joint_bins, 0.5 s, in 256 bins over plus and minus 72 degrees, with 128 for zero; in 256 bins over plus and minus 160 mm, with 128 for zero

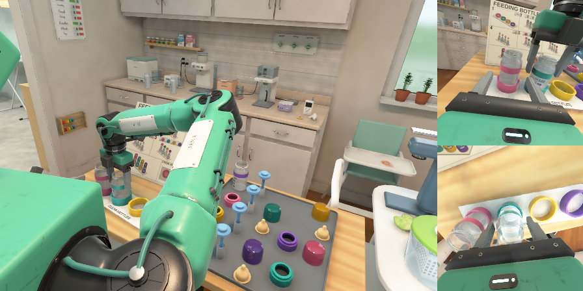R joints 106 4 -110 85 -72 73 -81, 571 82 82, 0 -1 -100, -40 -91 1, 72. L joints 38 63 -70 131 147 42 92, 556 188 72, 91 -41 -9, -41 -91 -1, 76. Torso joints 617. Base. Camera -109 -344 585, 90 13 -42, 17 -98 6

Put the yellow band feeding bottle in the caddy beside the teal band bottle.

138 132 133 130 137 136 125 167 128 128 128 128 128 128 128 176 128 128 128 128
